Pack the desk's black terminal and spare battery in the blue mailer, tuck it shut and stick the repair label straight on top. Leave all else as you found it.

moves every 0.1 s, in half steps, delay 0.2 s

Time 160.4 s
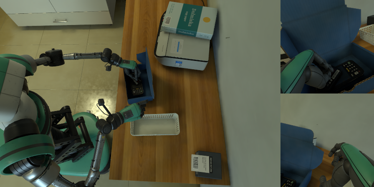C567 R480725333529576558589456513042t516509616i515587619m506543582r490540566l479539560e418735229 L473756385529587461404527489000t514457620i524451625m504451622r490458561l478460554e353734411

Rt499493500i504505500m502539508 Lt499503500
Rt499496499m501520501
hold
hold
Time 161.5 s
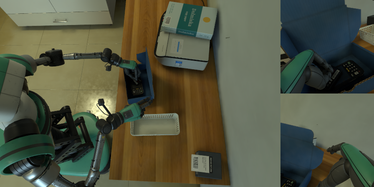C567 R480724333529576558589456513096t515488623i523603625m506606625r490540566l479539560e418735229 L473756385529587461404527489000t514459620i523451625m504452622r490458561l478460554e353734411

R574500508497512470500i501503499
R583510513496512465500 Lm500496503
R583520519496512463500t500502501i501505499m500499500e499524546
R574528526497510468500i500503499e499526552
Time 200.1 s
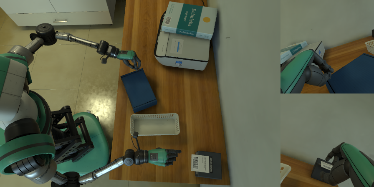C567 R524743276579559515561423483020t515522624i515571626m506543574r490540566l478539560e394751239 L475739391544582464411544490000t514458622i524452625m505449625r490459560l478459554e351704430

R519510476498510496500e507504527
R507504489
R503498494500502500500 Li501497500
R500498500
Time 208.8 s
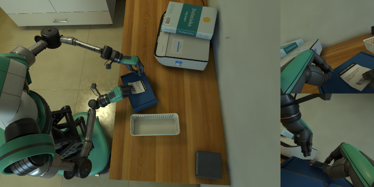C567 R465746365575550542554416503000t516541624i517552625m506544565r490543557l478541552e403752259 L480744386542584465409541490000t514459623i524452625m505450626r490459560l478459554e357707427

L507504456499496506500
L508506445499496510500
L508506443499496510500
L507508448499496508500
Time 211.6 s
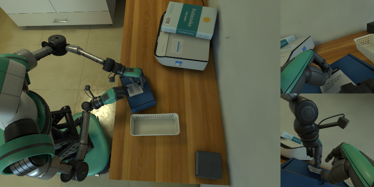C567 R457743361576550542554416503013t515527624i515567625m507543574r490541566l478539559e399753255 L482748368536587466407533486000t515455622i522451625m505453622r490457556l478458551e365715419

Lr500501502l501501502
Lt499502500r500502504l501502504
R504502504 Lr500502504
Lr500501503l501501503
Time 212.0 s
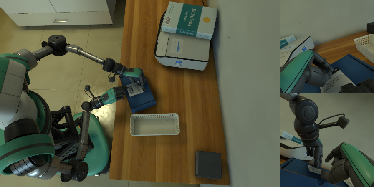C567 R457743361576550542554416503013t515527624i515567625m507543574r490541566l478539559e399753255 L482748368536587466407533486000t515458622i525449626m505453622r490457555l478458550e365715419

R502502502 Lt499500500i500501500
Lr500500501
Li499502499
hold
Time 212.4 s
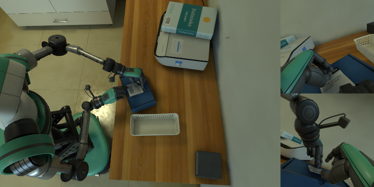C567 R458743361576550542554416503013t515527624i515567625m507543574r490541566l478539559e399753255 L482748368536587466407533486000t515459622i524449626m505453622r490459560l479460554e365715419

R507500495500496504500
R514498485499490510500
R521494474498482516500e525484450
R528490465498476522500e535472431 Li500502499
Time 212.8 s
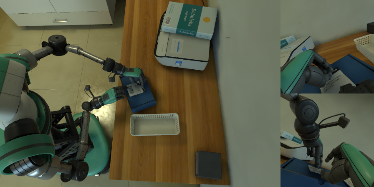C567 R458743361575551543555416504013t515527624i515567625m507543574r490541566l478539559e400753254 L482748368536587466407533486000t515459622i524450625m505453622r490459560l479460554e365715419

R532488461498472524500e542462424 Li499502499
R532488461498470524500e546452422
R550492465498476520500e551448435
R577498472499484514500e551448457
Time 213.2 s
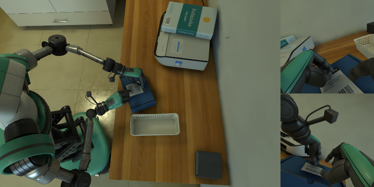C567 R462742354558561553565425515013t515527624i515567625m507543574r490541566l478539559e406748241 L482748368536587466407533486000t515459622i524450625m505453622r490459560l479460554e365715419

R574516482499492510500 L496518502
R549532491 L492516499502498502500
R522542498 L485514492502496502500m500496503
R508544501 L479512486502496504500e494504501
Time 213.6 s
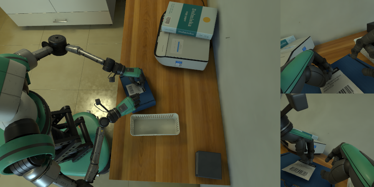C567 R475742348544568559570433525013t515527624i515567625m507543574r490541566l478539559e416738231 L482748368536587466407533486000t515459622i523450625m505453622r490459560l479460554e365715419

R500532500 L472512481508496505500m501500501
L462512482514494505500t500498499i500503499m501503499r500500501
Rt498492502 L452512481517494506500t502486494i498508497m500510495
Rt497490503 L448512480519494506500t504475488i496514494m499516492r500500499l500500499
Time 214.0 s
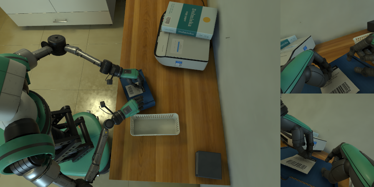C567 R477749348544567560570433525006t517534623i515567625m507543574r490541566l478539559e414740232 L478748366537588470407533484000t514459622i523450625m505447626r490459560l479460554e363715420

Rt497488503 L448512478521494506500t504478489i496512494m499515492r500499497l500499498
Rt496487503 L452512479521492506500t502488495i498508497m499509496
Rt496486503 L470510475517494506500t501497498i500504498m497504498r500499497l500499498
Rt495484503 L495508469514496503500t500505501i501501500m497500500l500499498
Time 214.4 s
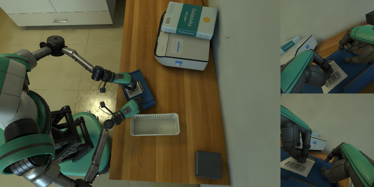C567 R477749348544567560570433525006t517534623i515567625m507543574r490541566l478539559e413740232 L467749362535592485407533484000t515454621i523451625m508450625r490458559l478460554e361718420

Rt495483502 L522508478510496503500e539500478
Rt495482502 L545506497506498503500r500500501l501500501
Rt495481502 L559504514r500501502l501501502
Rt494480502 L564504521502500502500t501499500m501499501r500501503l501501503
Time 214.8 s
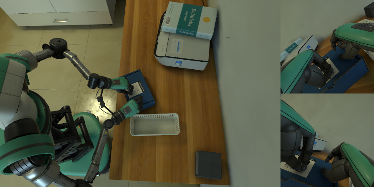C567 R477749348544567560570433525007t517533623i515567625m507543574r490541566l478539559e414740232 L465750358534594496407533484000t514458621i524451625m505451624r490457556l478458551e365719417

R502514500t494479502 L566504527t502486496i498507497m500505498
Rt494479502 L563504529t504475489i496513494m499511494
Rt494478502 L541504534t504473487i495514493m499512493r500499498l500500499e512486497
Rt494477502 L512506541t503475487l500500498e492488515
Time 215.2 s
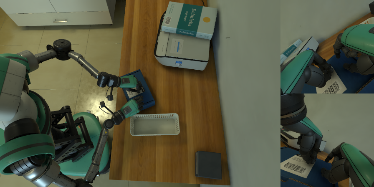C567 R477749348544567560570433525008t516532623i515567625m507543574r490541566l478539559e414740232 L478749361533594498407533484000t515457621i524451625m505452624r490458559l479459554e372717413

Rt493477502 L493506548t502475487i493511494r500499497e477492524
Rt493476502 L485506549l500499498
Rt492475502 L471506529t502477488
R500518500498500502500t492475502 L453508507t502479489i493513494m496512494
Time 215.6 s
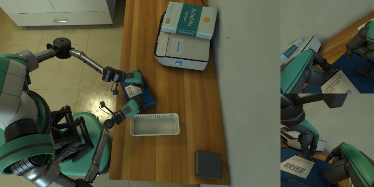C567 R478749348544567560570433524009t517531623i515567625m507543574r490541566l478539559e414740232 L482749369533594498407533484000t517453621i526453625m508452624r490457557l478459552e372715414

Rt492474502 L441508490t501487493i495507497m497507496r499499498l500499498
L438508481t500496497i498504498m497503499
R500510498t492473501 L436508477t500504500i501502499m498499501r500499498l500499498e468504517
R498494496t492472500i500501500 L436504477t500505501i500500501m499498502r500500501l500500501
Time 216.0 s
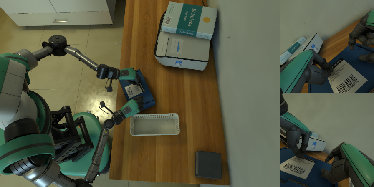C567 R477748348544567560569432525010t516530624i515567625m507543574r490541566l478539559e414740232 L473749372534594498407533484000t516453621i524449626m507451624r490457556l478458551e364715419

R493470489t493466498i500506500 L449478491496502500500t500507501i501497501m500496501
R486446480t494468497i500508500 L469444511490502495500t500514502i502491502m500488502r500501504l502503503
R477438465t497479497e512462459 L481430532485504486500t500520502i502483502m499481501r500502506l501503507
R471440453t503507500e504454446 L485438549482506478500t500516501i499484500m500484500r500503509l501502506
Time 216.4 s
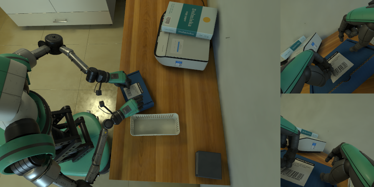C567 R477745347543568560570433525027t512514625i515568625m507543574r490541566l478539559e415738230 L460748368534594497407534484000t516457621i525449626m505449626r490456555l478458550e357716423

R471456455t506521502e495458449 L489456547484506478500i498489499m501491499
R477470467t506522501e496468463 L492470535488504485500t500503501i498496499l500500502
R488486483 L498486520493502491500i499499499r500500502l500500502
R497496494 Lr500500501
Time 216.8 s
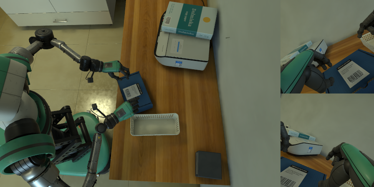C567 R471733338543568559570433525038t512506624i515575625m507543574r490541566l478539559e416730220 L457735376546588486412544483030t516476623i526431627m505430626r490460564l479461557e344710429

Rt500502500 L500500502m500501500l501500501
Lt499499500l501500501
Li499500500m501501500
hold
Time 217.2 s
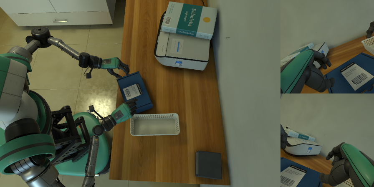C567 R470731336543568559570433525025t515519624i515575625m507543574r490541566l478539559e416727218 L457733378549585482413547482032t516477624i525430626m506430626r490460566l478461559e341709431

hold
R500500498
hold
R498498498
hold
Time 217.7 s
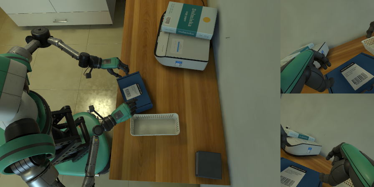C567 R470731336543568559570433525025t515519624i515575625m507543574r490541566l478539559e416727217 L457733378549585482413547482031t515476624i524430626m507431626r490460566l479461559e341709431

hold
hold
hold
hold
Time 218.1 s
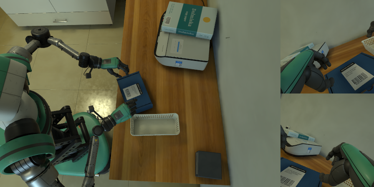C567 R470731335543568559570433525025t515519624i515575625m507543574r490541566l478539559e416727217 L457733378549585482413547482031t515476624i524430626m507431626r490460566l479461559e341709431

hold
hold
R500500500
hold
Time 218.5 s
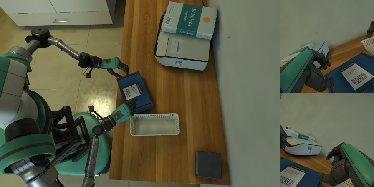C567 R470731335543568559570433525025t515519624i515575625m507543574r490541566l478539559e416727217 L457733378549585482413547482031t515476624i524430626m507431626r490460566l479461559e341709431

hold
hold
hold
hold
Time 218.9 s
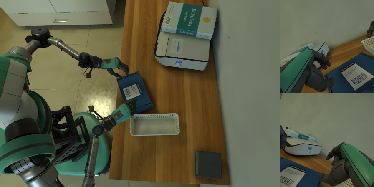C567 R470731335543568559570433525025t515519624i515575625m507543574r490541566l478539559e416727217 L457733378549585482413547482031t515476624i524430626m507431626r490460566l479461559e341709431

done
